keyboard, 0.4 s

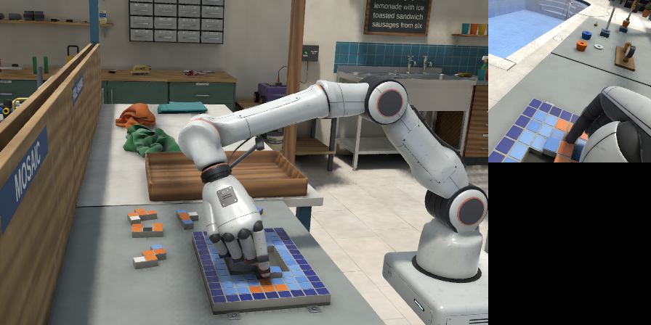R 54 494 1000, 33 93 17, 22 10 -97, 28, tips 20 32 176, 21 98 177, 9 64 89, -15 61 79, -31 59 72. Base. Camera 549, 1 27 96, 100 -4 0

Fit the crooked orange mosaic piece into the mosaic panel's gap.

> a4 f6 w2 k3 l5 x15 index 1 1 1
